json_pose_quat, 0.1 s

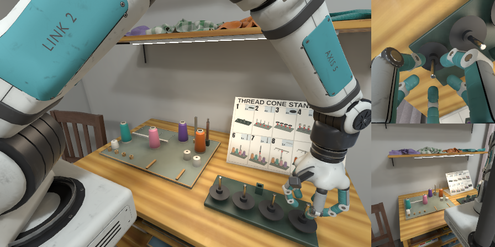R 429 -430 107, 0 -1 -100, 100 1 0, 47, tips 0 -31 147, 29 -9 146, 18 25 146, -19 26 146, -29 -10 147. Base. Camera 11 -301 490, 80 43 -42, 46 -89 -3
{"arm": {"position": [0.429, -0.430, 0.107], "rotation": [0.005, 0.704, 0.710, -0.004], "gripper": 0.047, "thumb": [0.000, -0.031, 0.147], "index": [0.029, -0.009, 0.146], "middle": [0.018, 0.025, 0.146], "ring": [-0.019, 0.026, 0.146], "little": [-0.029, -0.010, 0.147]}, "base": [0.000, 0.000, 0.000]}

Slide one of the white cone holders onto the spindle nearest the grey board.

{"arm": {"position": [0.431, -0.403, 0.133], "rotation": [0.004, 0.707, 0.707, -0.004], "gripper": 0.054, "thumb": [0.000, -0.034, 0.147], "index": [0.033, -0.011, 0.146], "middle": [0.020, 0.027, 0.147], "ring": [-0.021, 0.029, 0.146], "little": [-0.033, -0.011, 0.147]}}
